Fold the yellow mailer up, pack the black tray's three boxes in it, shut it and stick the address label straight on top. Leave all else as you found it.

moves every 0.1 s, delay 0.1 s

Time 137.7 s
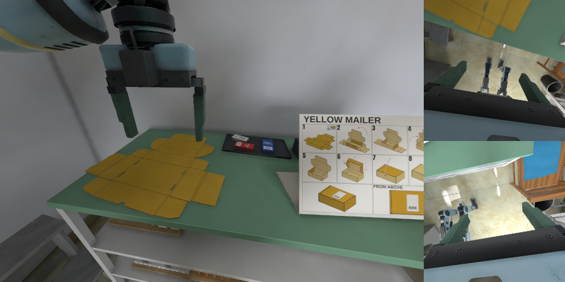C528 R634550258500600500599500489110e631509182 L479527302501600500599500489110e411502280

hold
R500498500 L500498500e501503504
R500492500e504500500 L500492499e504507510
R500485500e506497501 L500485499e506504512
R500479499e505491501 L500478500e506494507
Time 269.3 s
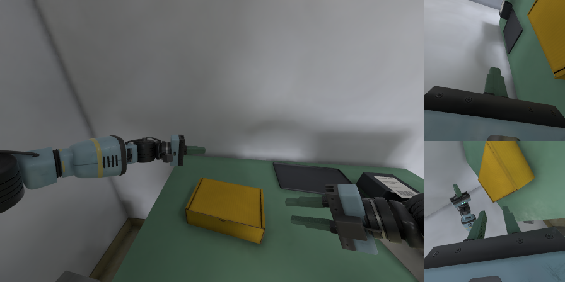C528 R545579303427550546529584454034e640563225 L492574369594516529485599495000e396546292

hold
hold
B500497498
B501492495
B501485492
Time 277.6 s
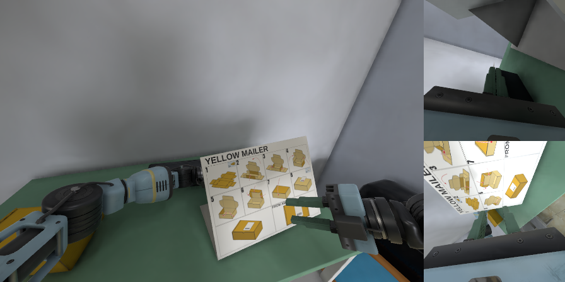C528 R545579303427550546529584454034e640563225 L523597369596505526498599489000e421569299

L495469498491500495500
L486469494491500495500
L476472490492500495500
L467481486495500497500
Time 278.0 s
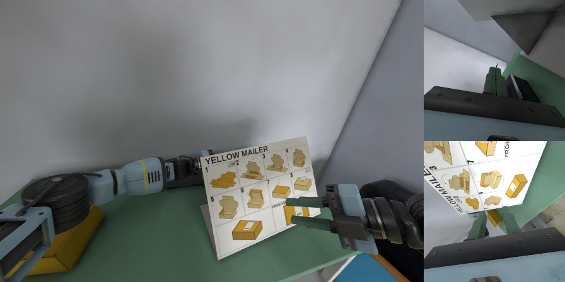C528 R545579303427550546529584454034e640563225 L518583366597501526505597476000e411563298

L462492483498500499500e460490486
L459496482e460491484
L459497482
L459499482
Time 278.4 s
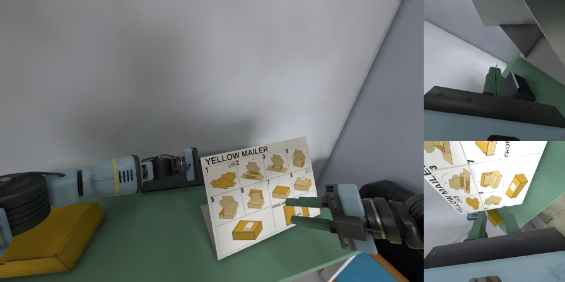C528 R545579303427550546529584454034e640564225 L502580359596500527507596473000e394559291

L460496482
L460497482
L463497483
L477499489
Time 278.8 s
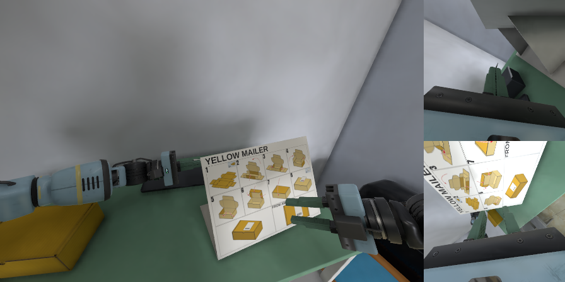C528 R545579303427550546529584454034e640563225 L484578352596500527507596473000e380557281

L493500496
hold
hold
L500500500
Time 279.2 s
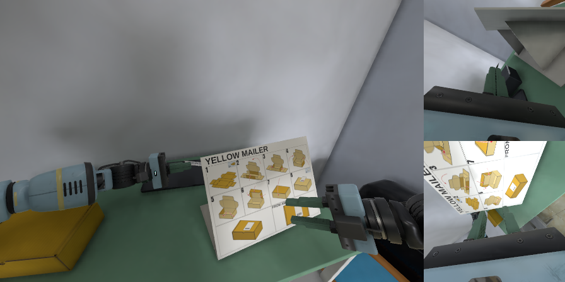C528 R545579303427550546529584454034e640563225 L480578350597500526507596473000e378557279

B500502501
B499506503
B498509505
B497513507
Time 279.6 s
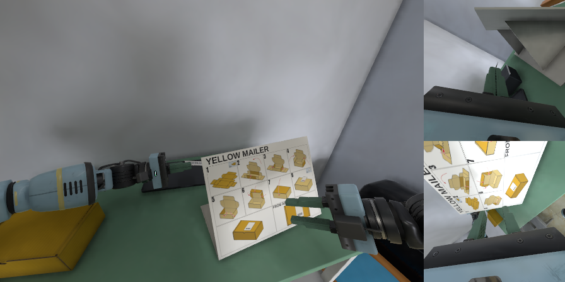C528 R545579303427550546529584454034e639563225 L480578350597501526507596473000e377557279

B496516509
B495520511
B494523513
B493526514
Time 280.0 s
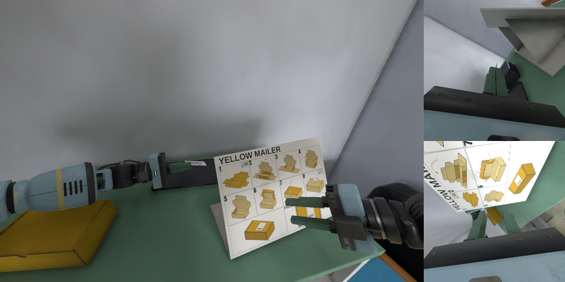C528 R545579303427550546529584454034e639563226 L480578350597500526507596473000e376557279

L499500500 B492528515
B492531517
B491533519
B491535520
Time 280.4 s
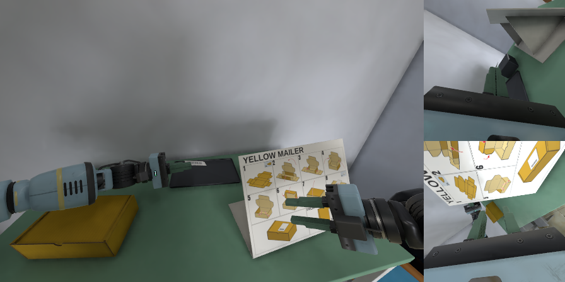C528 R545579303427550546529584454034e638563226 L480578350597500526507596474000e375557278

B491536520
B490537520
B490538521
B490538522
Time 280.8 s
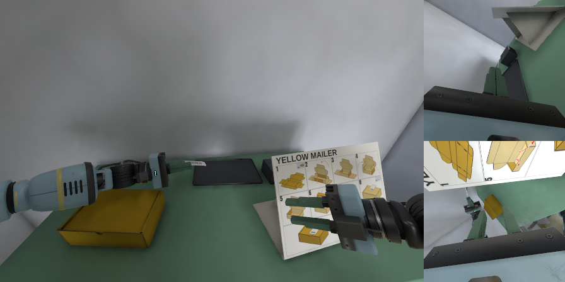C528 R545579303427550546529584454034e638563226 L480578350597500526507596473000e375557278

B490538522
B490538521
B490538521
B490536520
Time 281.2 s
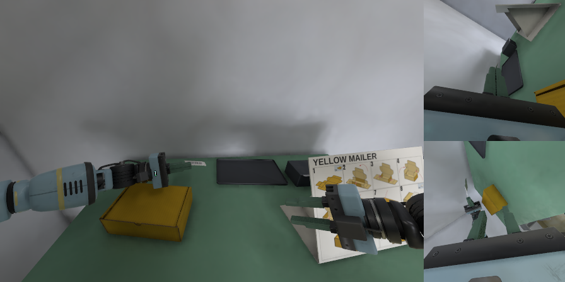C528 R545579303427550546529584454034e638563226 L480578350597500526507596473000e376557278

B490535520
B491533518
B492531517
B493528516
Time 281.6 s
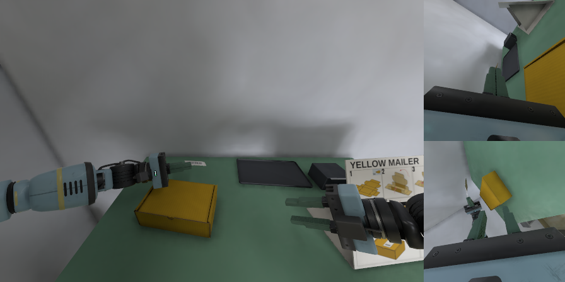C528 R545579303427550546529584454034e639564226 L480578350597500526507596474000e376557279

B493526515
B494523513
B495520511
B496517509
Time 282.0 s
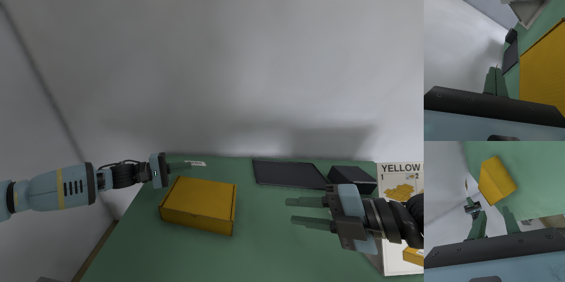C528 R545579303427550546529584454034e640564226 L481578350597500526507596474000e377557279

B497513507
B498509505
B499506504
hold
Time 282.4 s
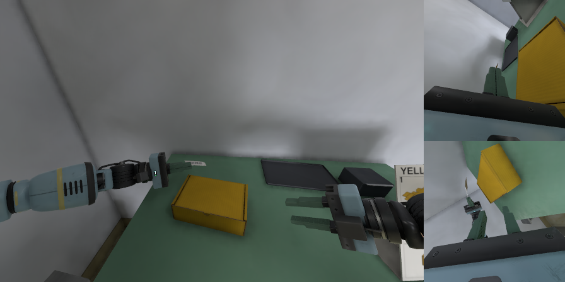C528 R545579303427550546529584454034e640563225 L481578350597500526507596473000e378557279

hold
hold
hold
hold
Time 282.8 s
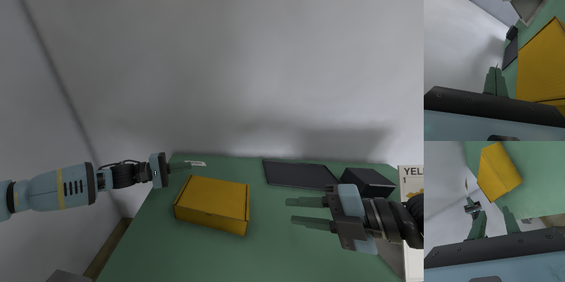C528 R545579303427550546529584454034e640563225 L480578350597500526507596473000e378557280

R497500502499500499491 L501501498500502500500
R488498512493500491500 L506505486500514500500
R477495522486501483486 L511509474500526500500
R471493529482501478500 L511513469499532500500
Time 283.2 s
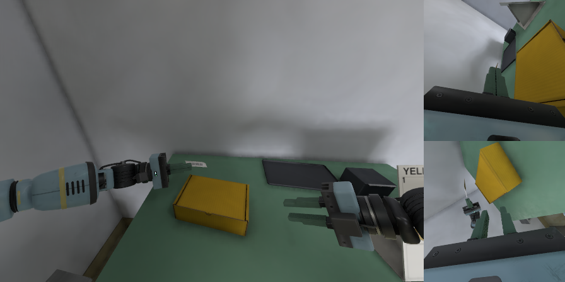C528 R542578307432560542536578449019e634565241 L482579346599500512503596473000e382556284

R471493529482501477493 L510513468499532500500
R471492527482501476500e442467572 L506508477500522500500
R472491525482501476491 L503503490
R473490524483501477500
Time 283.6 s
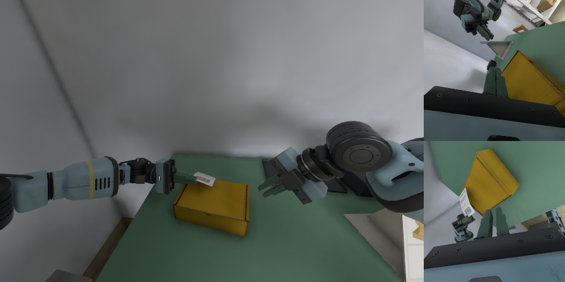C528 R529575319458588522557545431003e610553272 L486584335597500475493596473000e390557289

R474491523484501479500
R482493517489501485500
R493497507495501493500
hold
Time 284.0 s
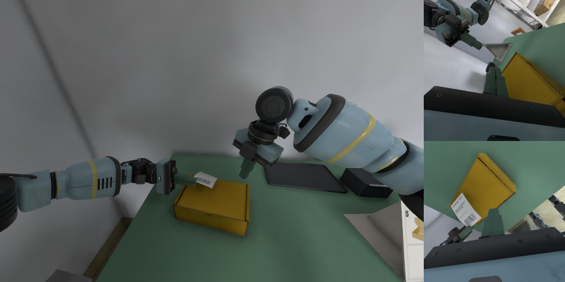C528 R520572327483598504564514424000e589543283 L486584335597500475493596473000e391557289

hold
R498502502 L500501500
R488510512500504501500 L499510499
R478518522499508502500 L499518498
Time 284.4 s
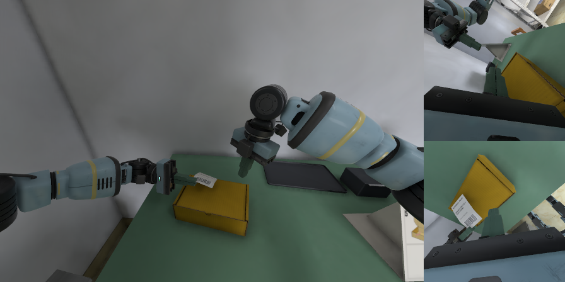C528 R519572328483598504563514424000e587544284 L486584335597500475493596474000e391558289

R474521526499509503500 L499519497499500500500e504507503
R474520526499510504500 L499517497498500500500
R474521526499510504500 L499514496
R474521527500510503500 L498513496499500500500
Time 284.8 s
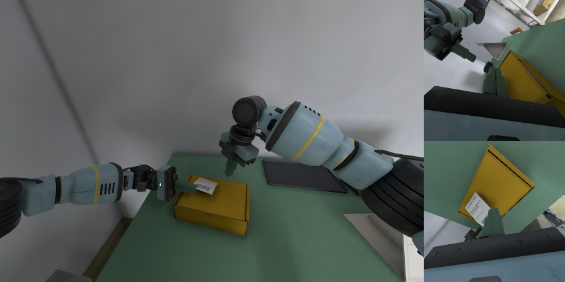C528 R508581339479598504551514415000e574548287 L486592333597500475493596472000e392561289

R473521527500510503500 L498512496499500500500
R474521526499510503500 L498511496498500501500
R479527521500508503500
R485531515500505502500e477510499
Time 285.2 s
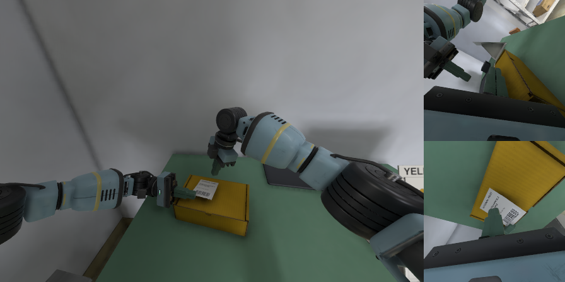C528 R497591350476597505538514408000e558551289 L485597331597500475492595470000e391563289

R493521508500503501500
hold
R500500501
hold
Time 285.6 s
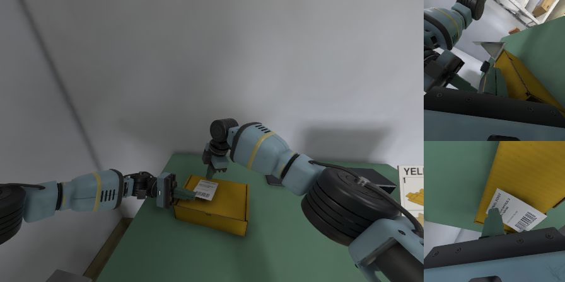C528 R494598353475597506534515407000e555553288 L485597331597500475492595470000e391563289

L500501500
R500502500
R500512500
R500521500
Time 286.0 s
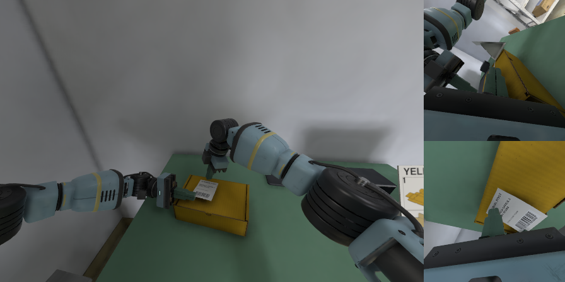C528 R494599353475597506534515407000e555554288 L485597331597500475492595470000e391563289

R500520500
R501513500
R501507500
hold
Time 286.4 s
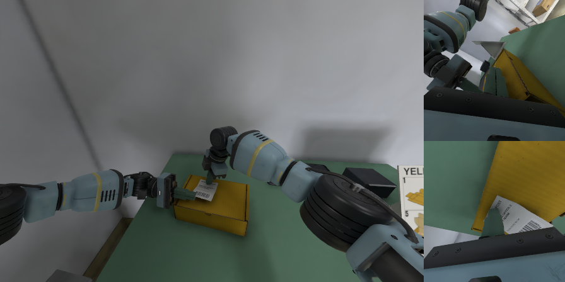C528 R494605353474596507534515407000e555557288 L485597332597500476492595470000e391563289

hold
R501505500 L500499500500501499514
R502504500 L500499501
L500498501
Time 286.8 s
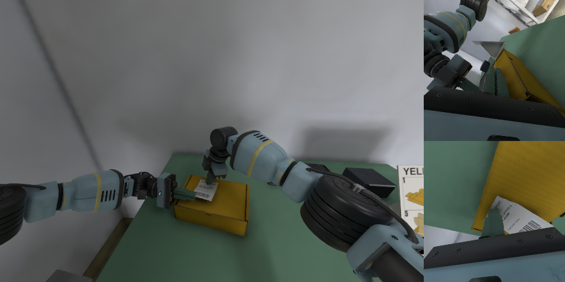C528 R494605353475596507534515407000e555557288 L485597332597500475493595470014e392563289

L499496498
L496493487503497500500
L493494477506494501500
L494498473509489503500
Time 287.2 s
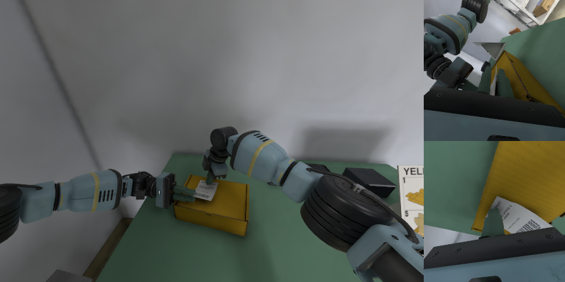C528 R494605353474596507534515407000e555557288 L484595328598501478493596473014e385561284

L499503474511485507500
L505511478513480510500
L508518484514477511500
L507524492511479509500
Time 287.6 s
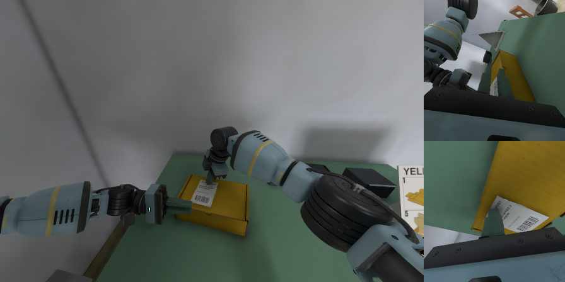C528 R494605353474596507534516407000e556557288 L484598318599513504487598487014e372562272

L506526500507482506500
L506524507504487504500
L506516512502493503500
R501504496 L506508513501497501500
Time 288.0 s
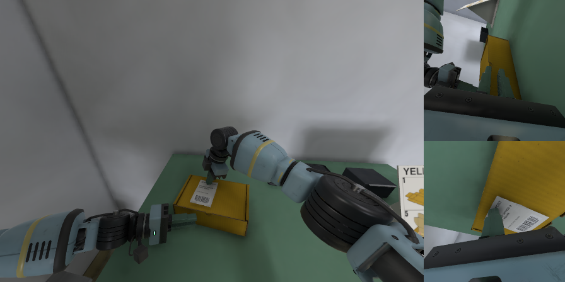C528 R494605353474596507534516407000e556557288 L487608318594520529481598493014e371573268

R499504488 L504503508
R496505480
R493505475499499500500
R492506475
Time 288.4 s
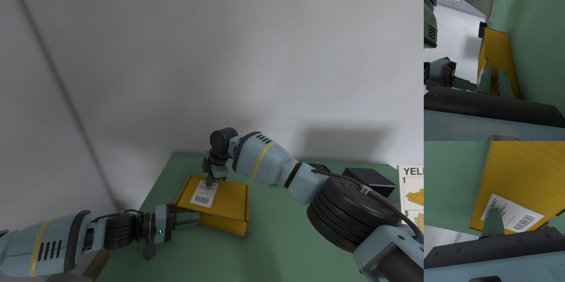C528 R494605348475596508534516407000e562559288 L488609320593520530481598494014e372574269

R493506476e514503499
R493506475
R492506474
R492506474 L500500502
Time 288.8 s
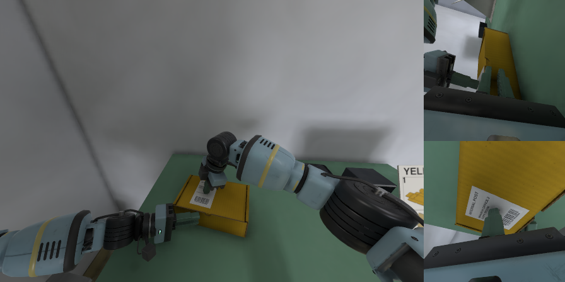C528 R492605339475596508534517408000e567559288 L488609320593520530481598494014e372574269

R492506474
R493506478
hold
hold
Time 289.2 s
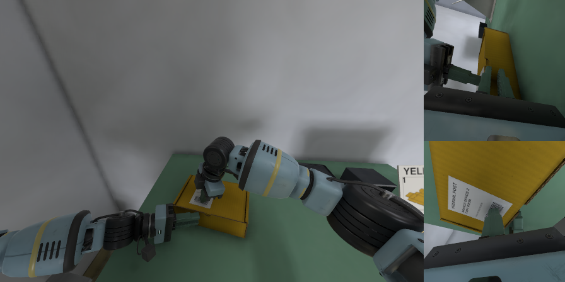C528 R489605331475596509534517408000e569561288 L488609320593520530481598494014e372574269

R498505496
hold
R499496497 L494496499500499500503
R499478499 L482489489
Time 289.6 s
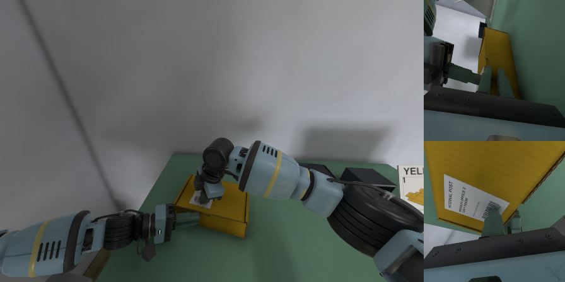C528 R489605330475597507534516407000e569560287 L487609320593520530481598494017e371573268

R505463500500498500510 L473480483500500500511
R518462498501494498500 L469474486e478465479
R530468497501491497518e521480498 L470471491500500500512e481463479
R536471497501489497500e525481496 L470471494e483468475
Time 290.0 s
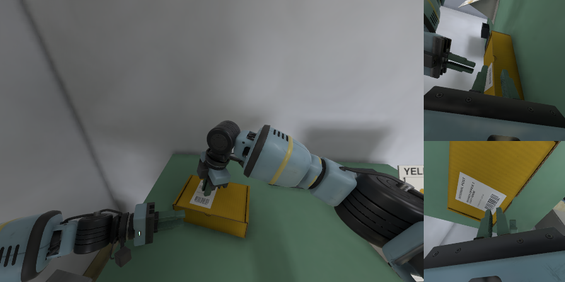C528 R496590330477597506542516411020e574552287 L475598314593520531480598494040e362561258

R537472496501489497510 L476477495
R537472496501489496500 L487488497
R537473496501488496510
R537473496501488496500
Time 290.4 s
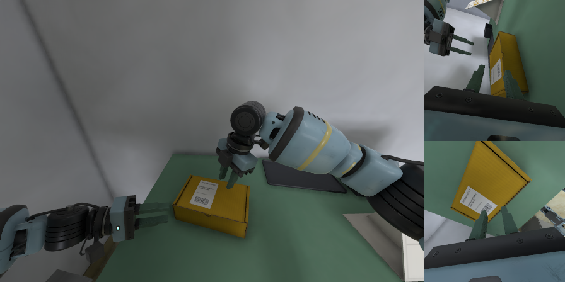C528 R513578328481598505558516420040e585546285 L468592313593521531480598494040e359555252

R530478496501491497500
R515488498
hold
hold
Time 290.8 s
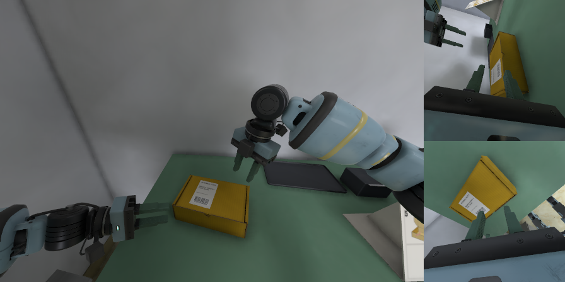C528 R521572327483598505564515425040e590544283 L468592313593521531480598494040e359555253

R500501500
hold
hold
hold
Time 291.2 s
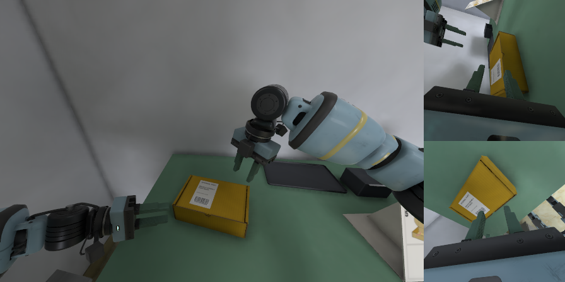C528 R521572327483598505564515425040e590544283 L468592313593521531480598494040e359555252

hold
hold
hold
hold
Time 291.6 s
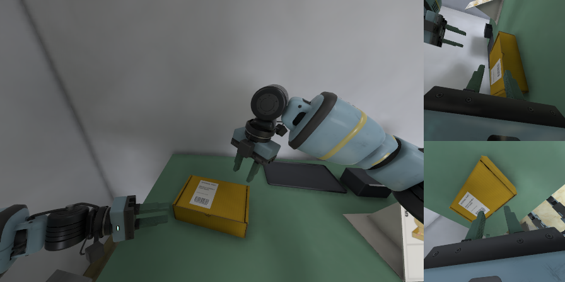C528 R521572327483598505564515425040e590544283 L468592313593521531480598494040e359555252

hold
hold
hold
hold
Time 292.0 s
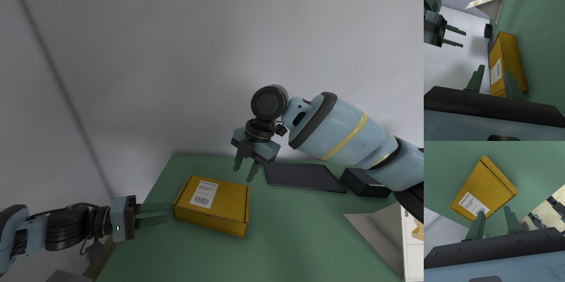C528 R521572327483598505564515425040e590544283 L468592313593521531480598494040e359555252

done
